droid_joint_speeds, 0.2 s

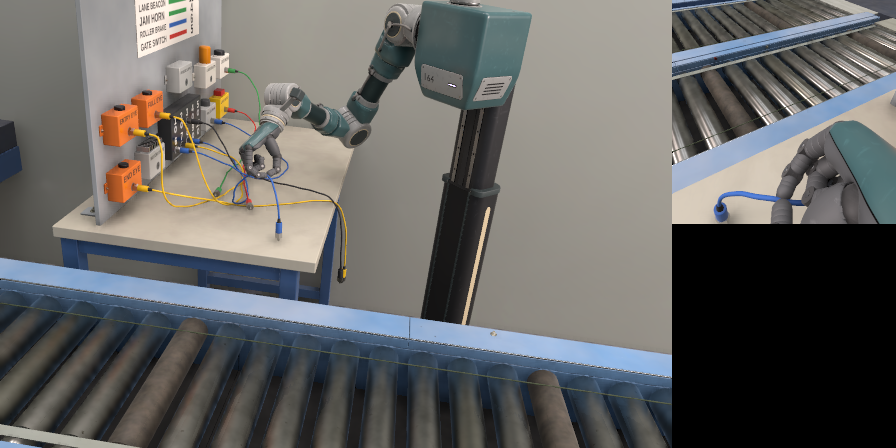R joints 2 27 -5 119 43 -70 33, 484 -120 970, 1 56 -83, 100 -4 -1, 0, tips 18 37 107, 20 52 108, 7 44 68, -10 42 60, -21 40 55. Torso joints 804. Base. Camera 1139 989 1486, -56 -71 -43, -81 58 9

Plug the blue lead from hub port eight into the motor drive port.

[-0.29, 0.03, 0.07, -0.20, 0.10, 0.37, -0.30, 1.00, 0.000, 0.000, 0.000, 0.000, 0.000, 0.000, 0.000, 0.000, 0.000, 0.000, 0.000, 0.000, 0.000, 0.000, 0.000, 0.000, 0.000, 0.000, 0.00]
